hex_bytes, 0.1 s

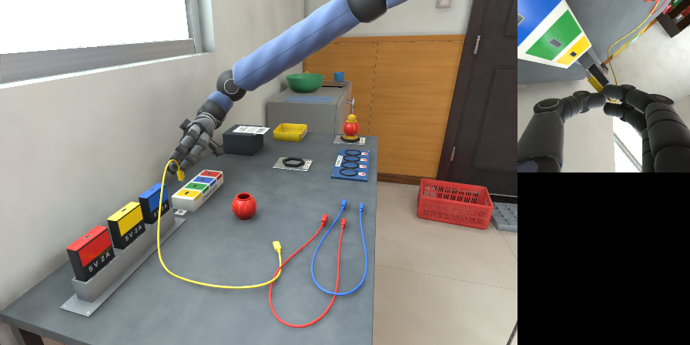R -201 283 693, -23 24 -94, 66 -67 -33, 0, tips 0 -8 159, 15 7 161, -15 11 159. Base. Camera 397, -1 40 91, 100 3 0

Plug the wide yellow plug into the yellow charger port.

800800800800800800FFF800800800800800800800800800800801803
